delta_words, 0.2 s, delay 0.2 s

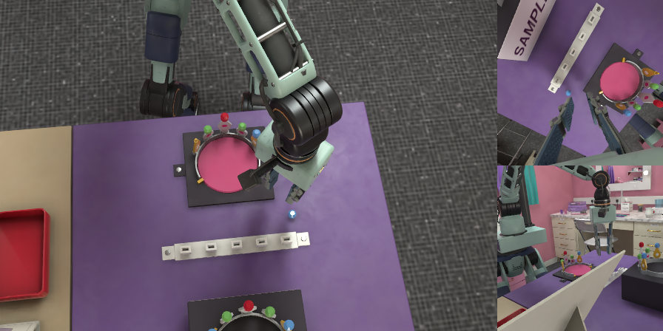R 96 856 311, 0 100 1, -80 0 59, 32. Camera 947, 4 93 38, 100 -4 0

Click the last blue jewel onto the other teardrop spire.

R right 25 down 42 near 23 tipnear 1 ccw 3
